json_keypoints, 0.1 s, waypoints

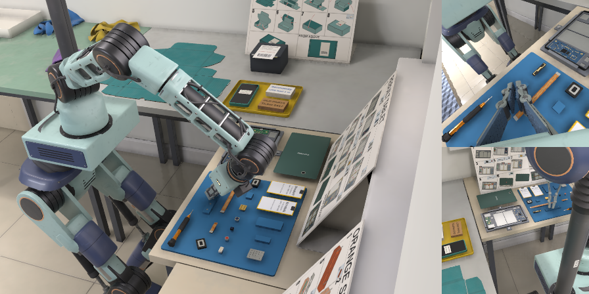R 443 -69 817, -56 33 -76, 50 86 0, 5. Base. Camera 889 -959 1642, -35 75 -57, 93 37 -8
{"arm": {"points": [510.1, -108.1, 908.1, 436.9, -79.8, 816.6, 449.4, -58.3, 816.6]}, "base": [0.0, 0.0, 0.000]}

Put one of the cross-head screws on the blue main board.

{"arm": {"points": [510.0, -108.6, 910.5, 436.2, -81.0, 818.9, 450.1, -57.3, 818.9]}, "base": [0.0, 0.3, 0.000]}
